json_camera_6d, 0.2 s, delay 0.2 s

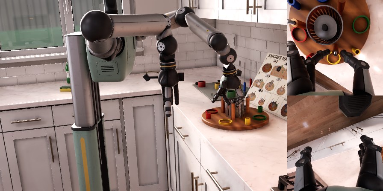R 100 43 1303, 6 96 26, 15 -26 95, 126, tips 0 -75 145, 23 74 147, 0 74 147, -23 74 147. L 413 35 1591, 20 89 42, 68 18 -71, 26, tips 0 23 145, 23 -100 132, 0 -21 146, -23 -92 138. Base. Camera 573, -7 -96 -26
{"right": {"position": [0.100, 0.043, 1.303], "rotation": [-0.987, 0.024, 0.160, 0.148, -0.263, 0.954], "gripper": 0.126, "thumb": [0.000, -0.075, 0.145], "index": [0.023, 0.074, 0.147], "middle": [0.000, 0.074, 0.147], "ring": [-0.023, 0.074, 0.147]}, "left": {"position": [0.413, 0.035, 1.591], "rotation": [0.703, -0.426, 0.570, 0.683, 0.180, -0.708], "gripper": 0.026, "thumb": [0.000, 0.023, 0.145], "index": [0.023, -0.100, 0.132], "middle": [0.000, -0.021, 0.146], "ring": [-0.023, -0.092, 0.138]}, "base": [0.000, 0.000, 0.000]}

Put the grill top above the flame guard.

{"right": {"position": [0.100, 0.043, 1.303], "rotation": [-0.987, 0.024, 0.160, 0.148, -0.261, 0.954], "gripper": 0.126, "thumb": [0.000, -0.075, 0.145], "index": [0.023, 0.074, 0.147], "middle": [0.000, 0.074, 0.147], "ring": [-0.023, 0.074, 0.147]}, "left": {"position": [0.414, 0.032, 1.591], "rotation": [0.703, -0.426, 0.569, 0.683, 0.179, -0.708], "gripper": 0.029, "thumb": [0.000, 0.025, 0.145], "index": [0.023, -0.103, 0.129], "middle": [0.000, -0.024, 0.147], "ring": [-0.023, -0.103, 0.129]}, "base": [0.000, 0.000, 0.000]}
